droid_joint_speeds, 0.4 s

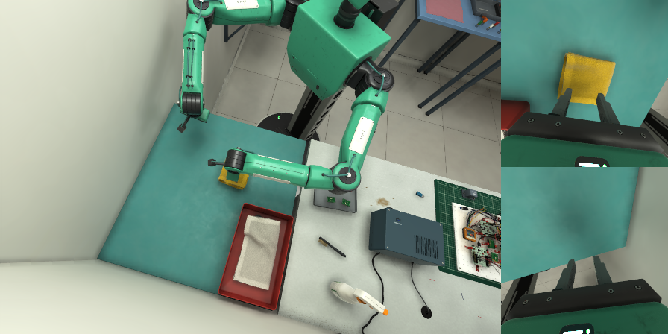R joints 98 20 -107 77 98 -98 20, 649 -152 144, -16 -32 -93, 58 -80 17, 36. L joints 82 31 -87 81 -87 86 -2, 649 141 90, -13 -13 -98, -78 -60 18, 49. Torso joints 630. Base. Camera 878 399 1020, -29 -23 -93, -79 61 10

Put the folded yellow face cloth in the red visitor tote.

[0.00, 0.00, 0.00, -0.01, 0.00, 0.00, 0.00, 0.68, 0.13, -0.10, -0.36, 0.72, -0.78, -0.08, 0.79, 0.55, 0.003, 0.000, 0.000, 0.000]
